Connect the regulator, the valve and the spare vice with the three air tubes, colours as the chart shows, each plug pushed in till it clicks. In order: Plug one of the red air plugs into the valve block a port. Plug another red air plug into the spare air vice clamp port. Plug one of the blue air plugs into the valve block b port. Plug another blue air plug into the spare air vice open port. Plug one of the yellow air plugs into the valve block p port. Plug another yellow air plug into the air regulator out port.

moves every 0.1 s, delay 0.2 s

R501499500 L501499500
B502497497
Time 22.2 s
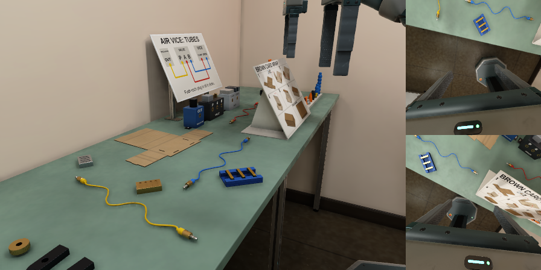C520 R569521505500600500517500599128e610443579 L564521405500600500517500599128e585457323

B507489490
B513477480
B518466470
R500502509 B523457462
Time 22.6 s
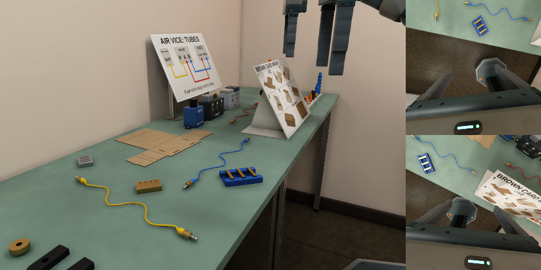C520 R569521509500600501519499598128e611443582 L563521409500600501519499598128e583457326

B527450456
B529445452
B530444450
B529445450
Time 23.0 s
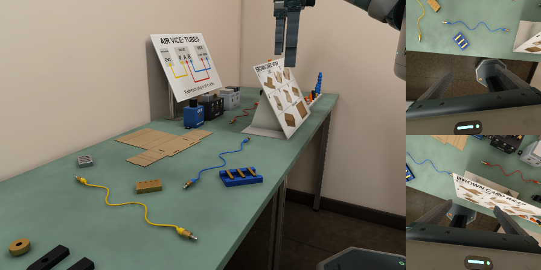C520 R571522545500600500531500595128e620444609 L552521447500600500531500595128e564457357

B527448453
B525454458
B521462465
B516472474
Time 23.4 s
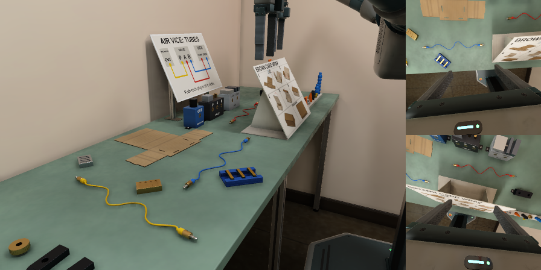C520 R578522586500600500544500590128e636443642 L546521491500600500544500590128e545457401

B509483485
hold
hold
hold
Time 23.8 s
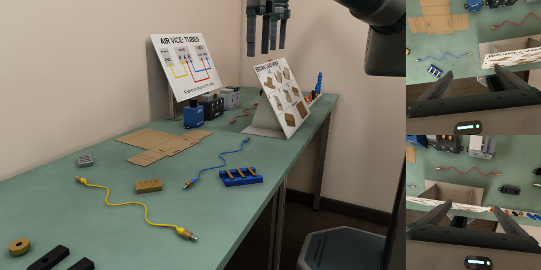C520 R584522605500600499550501587128e647443659 L545521513500600499550501587128e537457426

hold
hold
hold
hold
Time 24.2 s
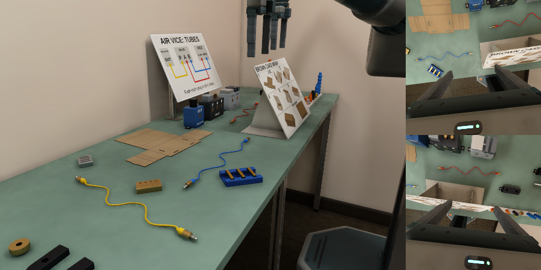C520 R584521603500600500550500587128e647443659 L545521510500600500550500587128e537457426

hold
L502499498
hold
hold
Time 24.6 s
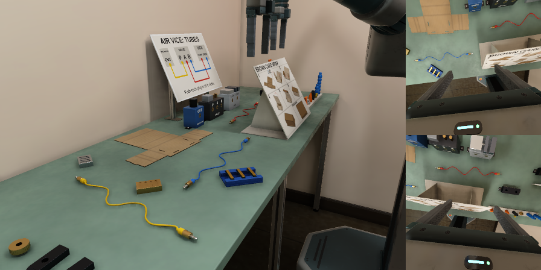C520 R584521604500600500550500587128e647443659 L545521511500600500550500587128e537457427

hold
R499500511500505500460 L498500510500496500460
R495501523500510500460 L493501520500491500460
R490503540500518500460 L487502535500485500460
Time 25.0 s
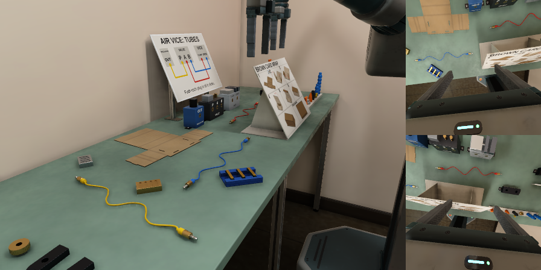C520 R584521604500600500550500587123e647443659 L545521511500600500549500587128e537457427

R487505552500523500460 L483503547500480500460
R485505560500527501466e514510511 L481504554500477500460
R485507562500528501500e512509509 L479505556500476501481
R486512558500529501500 L479507556500475501500
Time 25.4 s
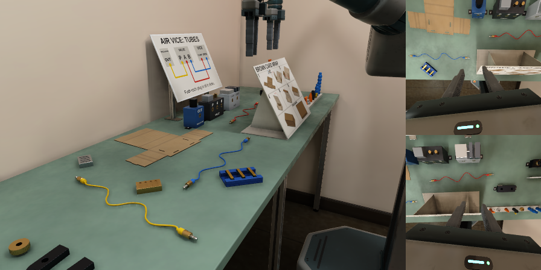C520 R580523618501600500568500574036e651446662 L540522524501600500532500595046e533456437

R487520552501530500500 L480510555501474501500
R490531542501531500500 L482517551501472501500e494502552
R491541533501531500500 L485527545501471501500e495507548
R494552523501531501500 L489539537501471501500e495513541
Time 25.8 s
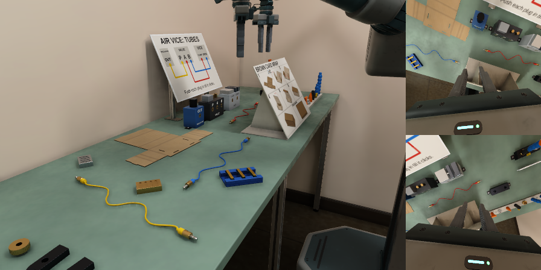C520 R574528638500600499590500545036e655450665 L532525544501600499501501600036e530454457

R497558515501530501500 L494548529501472501500
R499562509501529501500 L498555520501473501500
R499563506501528500500e486528502 L501558515501474501500
R499563505500528500500e483529500 L502559512501475501500
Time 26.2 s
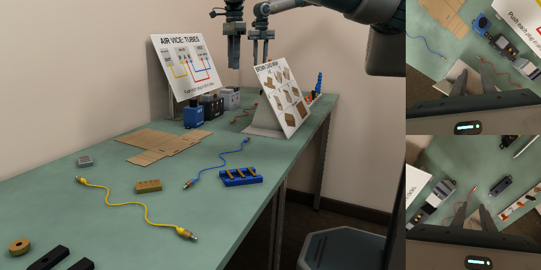C520 R572547647500600499600500508036e653458668 L529539557501600499466501594036e528458472

R498562505500528501500 L502559511501475501500
R499560506500527501500 L502559511501475500500e497531522
R499555506501524501500 L503558511501476500500
R500542504501519501500 L503555511500477500500
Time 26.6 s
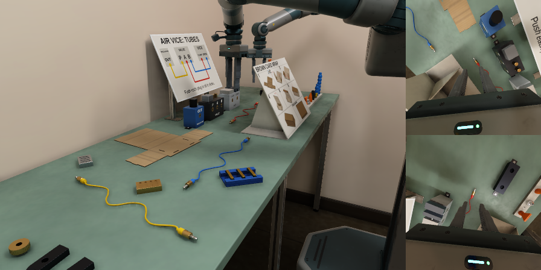C520 R571570649500600499596499473036e649468668 L529561562500600499439501579036e526468479

R500528502501513501500 L503550509500479501500
R501513501 L502538507501484501500
R501505499 L502525504501489501500
L501512501
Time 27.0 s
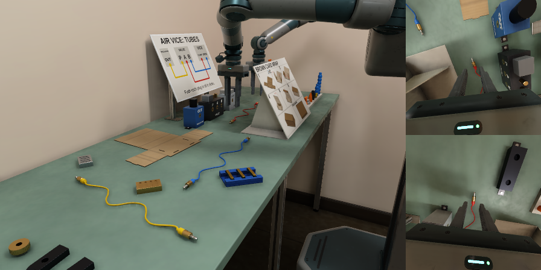C520 R571585651500600500588500453036e645476668 L530580566500600499419501559036e526479487

R501499499500500500500
hold
hold
R500498499
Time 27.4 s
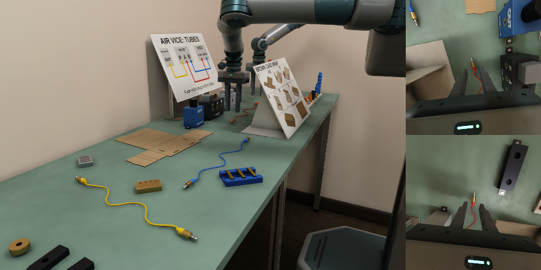C520 R571585651500600500588500452036e645477668 L530585567500600500415500553036e526483489

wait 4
R501498498 L501498498
hold
hold
R501498498
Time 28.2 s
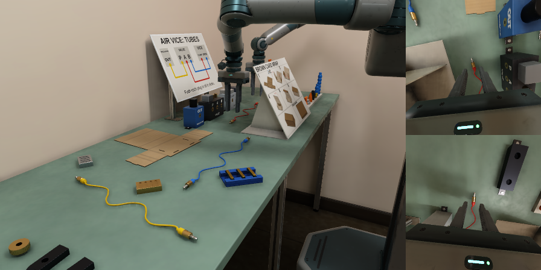C520 R571585651500600500588500452036e645477668 L530585567500600500415500553036e526483489

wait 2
R501510500500497500500 L500510500500497500500
R502522500500495500500 L500522500500494500500
R502534500500494500500 L500533500500492500500
R501536500500494500500e490521496 L500536500501493500500e502522510
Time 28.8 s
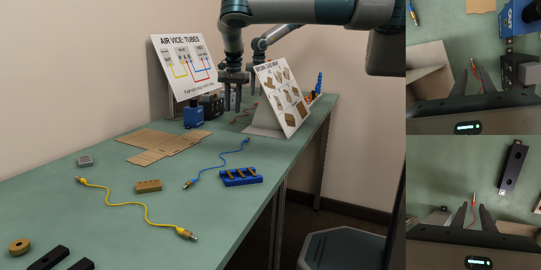C520 R571587651500600500588500453036e645478668 L530587567500600500414500552036e526484489

R501528500 L500529500501495500500e502517508
R501518499 L501519500e502512507
R502508499 L501508499e501508503
Le501507503
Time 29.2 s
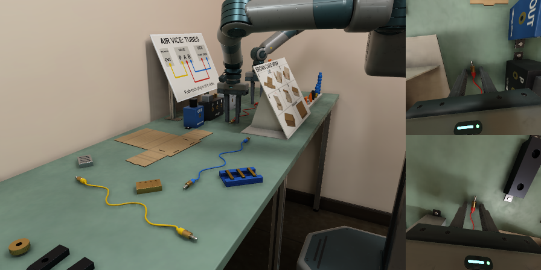C520 R571598651500600500591500459036e642484667 L529598567500600500411500545035e526491491

R501506499
hold
hold
hold
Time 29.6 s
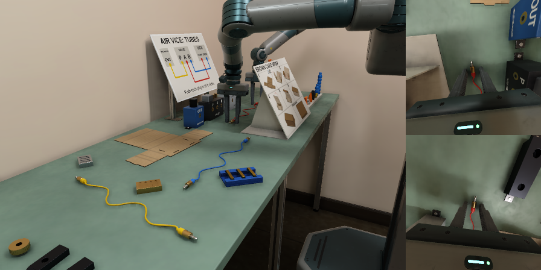C520 R571598651500600500591500459036e641484667 L529598567500600500410500545035e526491492

hold
R502502499 L501502499
R502499499e501506501 L501499499
Re504506502
R502498499 L501498499
hold
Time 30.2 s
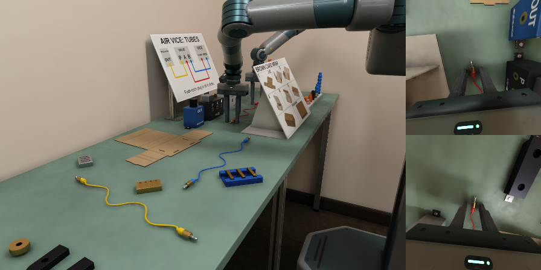C520 R571598651500600500591500459036e642485667 L529598567500600500410500545036e526491492

hold
hold
R501499498500500500464 L501499498500500500464
hold
hold
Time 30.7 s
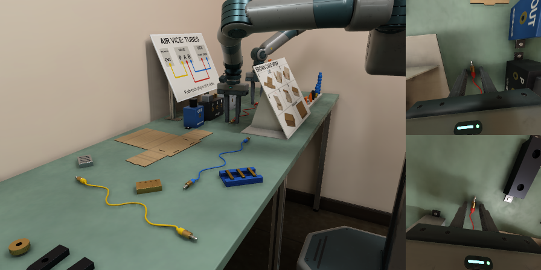C520 R572598651500600500591500459036e643485668 L529598567500600500410500545036e526491492

R500499499
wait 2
R501497499 L500497499
R501490499 L500489499
R500481498500499500500 L500480500500502500500
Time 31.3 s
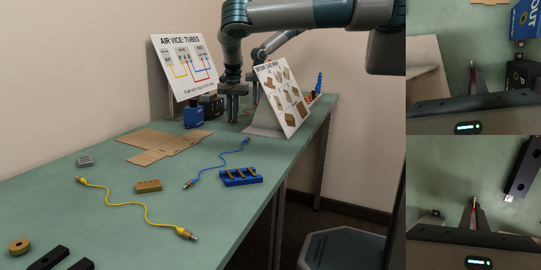C520 R572598651500600500591500459012e643485668 L530598567500600500410500545012e526491491

R496477496500493500500 L500477503500508500500
R493477493500486500500 L498480506500516500500
R489481490500479500500 L496484509500524500500
R486483489500475500500 L495486512500529500500e502496511
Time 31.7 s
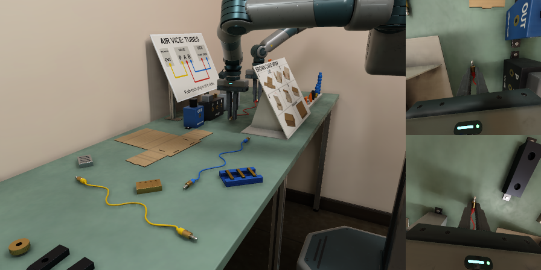C520 R571593651500600500592500461012e644483668 L529593568500600500412500547012e526488491

R486485488500473500500 L496488513500531500500e504496514
R487486488500472500500 L497488514500531500500e503498514
R489489488500472500500 L499489514500531500500e504500514
R490490488500472500500 L501489516501531500500e504500515
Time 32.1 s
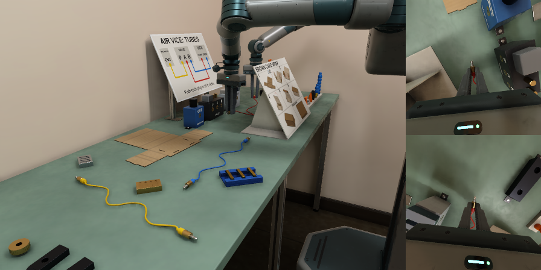C520 R567587648500600500599500489012e641480666 L528588572500600500432500573012e527486494

R492493489500472500500 L504492518501531500500
R493493489500472500500 L506492520500531501500
R494494489500472500500 L508493521500531501500
R494495489500472500500 L510494522500531500500
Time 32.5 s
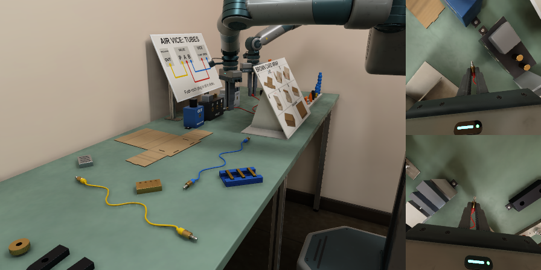C520 R563584644500600500597500523012e637480665 L527585578501600500464500593012e528485498

R495495489500472500500 L510495522500531500500
R494495489500472500500e491500494 L510495522500531500500e508504524
R494494488500472501500e489498493 L510494522501531500500e508501523
R494494488500472501500e489498493 L510494522501531500500
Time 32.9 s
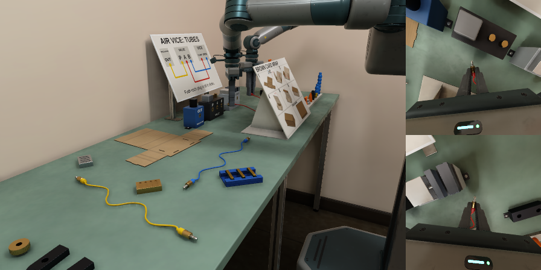C520 R560582640501600500583500555012e635480663 L530583586500600500502500600012e530486505

R495495490500475500500e491501494 L510494519501528500500
R496496492500479500500e492503495 L508495516500523501500
R498497494500487500500e493504496 L505497510500515501500
R499498496e497502498
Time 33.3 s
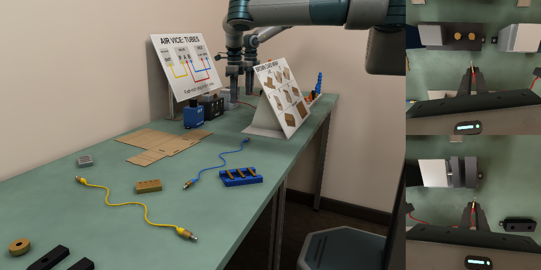C520 R558581637500600500560500580012e632479661 L534581594500600500539500592012e533486513

Re496504498
hold
L501499498
hold
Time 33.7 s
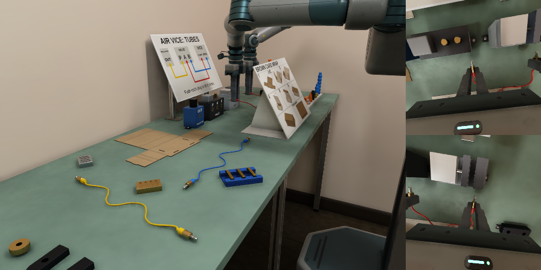C520 R557580636500600499550500587012e632479661 L535580597500600500551500586012e535486515

hold
R496499492 L496499492
R490500484 L491500485500500499500
R484500475501500500500 L484501478
R481501471 L481502473
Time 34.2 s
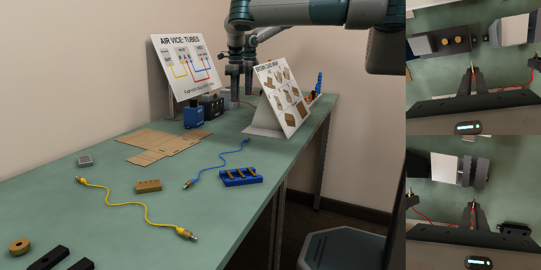C520 R556581634500600499550501586012e631479661 L534580596499600500551500586012e534486515

R479501469 L480503472
R480503471 L481505474
R484509478 L485510482
R489515488500500501500 L490515490
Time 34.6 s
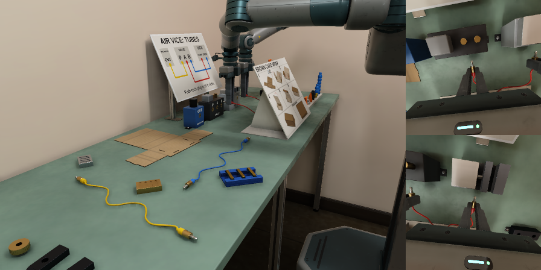C520 R549581625501600500550499586012e623480655 L527582587501600500551500586012e531487507

R492516496 L494515498
R494512502 L495511502
R494506503 L495504504
R494501503 L494501503
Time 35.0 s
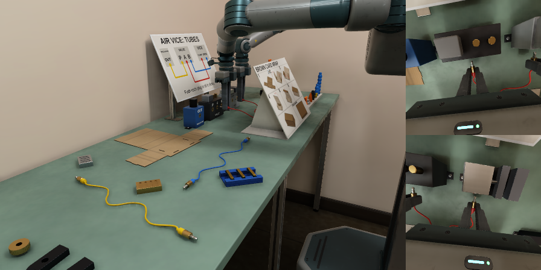C520 R545586621500600500550500586012e618484651 L523587584501600500551500586012e530490503

R494499503 L494499503e503501507
R494499503 L493499503
R493499504 L492499504
R492499505 L492499505
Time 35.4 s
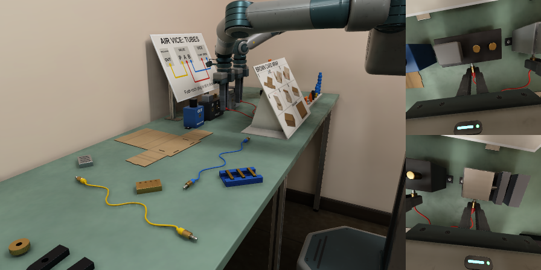C520 R542587622500600500550500586012e616486649 L521588585501600500551500586012e530491505

R489499506 L488499506501499501500
R487499507 L487500506
R490499505 L490500504
hold
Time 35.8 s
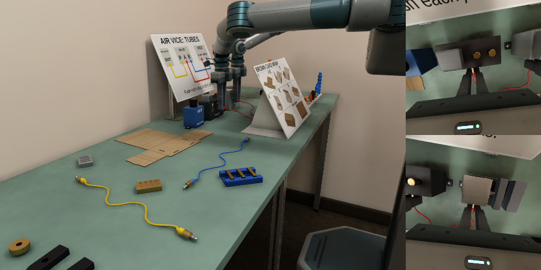C520 R540587624501600500550500586012e615487648 L519587587501600500550500586012e531492507

L494500502
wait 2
R499499500 L499500499
R503499498e500495501 L502500497
L503500497
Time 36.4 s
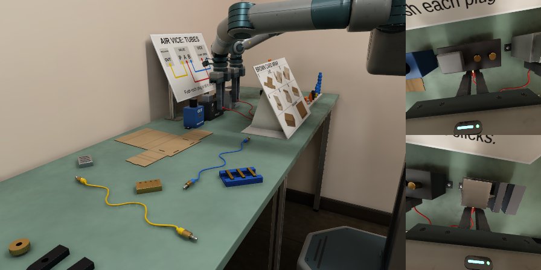C520 R539587624501600500550500586012e614488647 L518587587501600500550500586012e532493508

hold
R503499498
hold
hold
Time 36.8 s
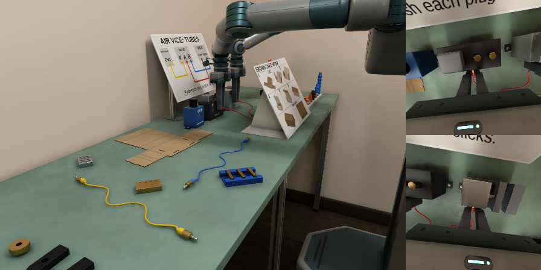C520 R539587624500600500550500586012e614486648 L518587587500600501550499586012e531492507

R503499498500500499524 L502499497499500500524
hold
hold
R501498499
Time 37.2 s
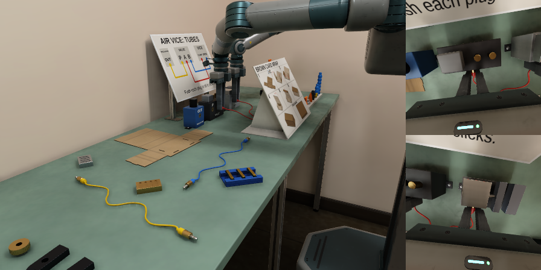C520 R539587624500600500550500586035e615486648 L518587587500600500550500586036e531492507

R501494499 L502494500
R501485499 L502484499
R506476502500503501500 L504475498500497500500
R512470509500509501500 L506470495500491500500
